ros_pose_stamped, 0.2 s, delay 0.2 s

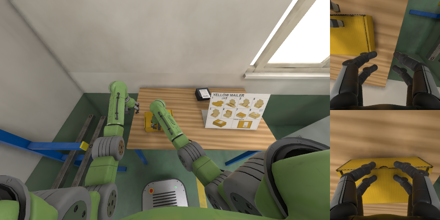R 522 -17 83, 8 0 -100, 2 100 0, 39, tips 18 -28 146, 18 27 146, -18 28 147, -18 -28 147. L 615 166 179, 14 -7 -99, 2 100 -7, 36, tips 19 26 147, 18 -26 147, -18 -26 147, -18 26 146. Base. Head -7 53. Camera 106 -8 826, 60 -8 -80, -12 -99 0
right_pose: {position: {x: 0.5224, y: -0.0175, z: 0.0835}, orientation: {x: 0.012, y: 0.999, z: 0.000, w: 0.039}}
right_gripper: {position: 0.0391}
right_thumb: {thumb_x: 0.0184, thumb_y: -0.0276, thumb_z: 0.1464}
right_index: {index_x: 0.0184, index_y: 0.0275, index_z: 0.1462}
right_middle: {middle_x: -0.0184, middle_y: 0.0276, middle_z: 0.1466}
right_ring: {ring_x: -0.0184, ring_y: -0.0281, ring_z: 0.1466}
left_pose: {position: {x: 0.6150, y: 0.1658, z: 0.1789}, orientation: {x: 0.008, y: 0.997, z: -0.037, w: 0.073}}
left_gripper: {position: 0.0361}
left_thumb: {thumb_x: 0.0188, thumb_y: 0.0262, thumb_z: 0.1468}
left_index: {index_x: 0.0184, index_y: -0.0259, index_z: 0.1468}
left_middle: {middle_x: -0.0184, middle_y: -0.0257, middle_z: 0.1466}
left_ring: {ring_x: -0.0184, ring_y: 0.0260, ring_z: 0.1463}
base: {forward: 0.0000, left: 0.0000, turn_left: 0.000}
head: {pan: -0.124, tilt: 0.921}

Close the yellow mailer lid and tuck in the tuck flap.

right_pose: {position: {x: 0.5221, y: -0.0181, z: 0.0878}, orientation: {x: 0.012, y: 0.999, z: -0.001, w: 0.035}}
right_thumb: {thumb_x: 0.0184, thumb_y: -0.0277, thumb_z: 0.1464}
right_index: {index_x: 0.0184, index_y: 0.0276, index_z: 0.1461}
right_middle: {middle_x: -0.0184, middle_y: 0.0278, middle_z: 0.1469}
right_ring: {ring_x: -0.0184, ring_y: -0.0265, ring_z: 0.1472}
left_pose: {position: {x: 0.6224, y: 0.1643, z: 0.1809}, orientation: {x: 0.039, y: 0.996, z: -0.026, w: 0.075}}
left_gripper: {position: 0.0374}
left_thumb: {thumb_x: 0.0188, thumb_y: 0.0278, thumb_z: 0.1468}
left_index: {index_x: 0.0184, index_y: -0.0274, index_z: 0.1468}
left_middle: {middle_x: -0.0184, middle_y: -0.0277, middle_z: 0.1466}
left_ring: {ring_x: -0.0184, ring_y: 0.0276, ring_z: 0.1463}
